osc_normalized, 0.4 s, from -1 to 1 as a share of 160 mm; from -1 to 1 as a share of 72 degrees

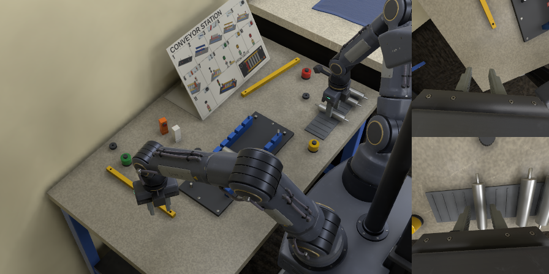R 329 -387 36, -1 0 -100, 1 -100 0, 38. L 434 375 216, 0 0 -100, -56 -83 0, 34. Base. Camera -188 850 1447, 43 -47 -77, -76 -65 -3

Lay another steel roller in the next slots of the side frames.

[-0.001, -0.002, -0.071, 0.001, 0.002, 0.000, 1.00, -0.001, 0.000, 0.000, 0.000, 0.000, 0.000, 0.39, 0.000, 0.000, 0.000]
